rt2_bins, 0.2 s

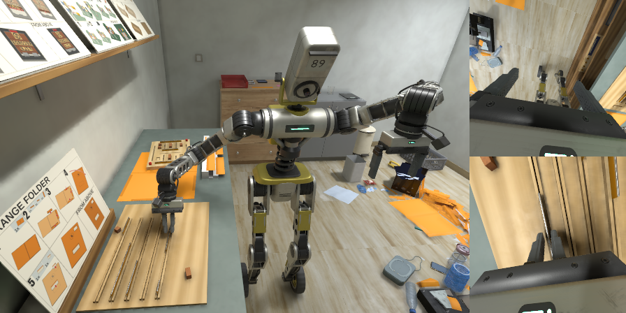R 290 -527 887, 34 -1 -94, -2 -100 0, 15. L 464 155 1226, 0 0 -100, 0 -100 0, 110. Base. Camera 1030 -352 1603, -87 9 -48, 9 100 2

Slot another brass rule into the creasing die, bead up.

0 129 128 124 128 128 128 221 128 128 128 128 128 128 0 128 128 128
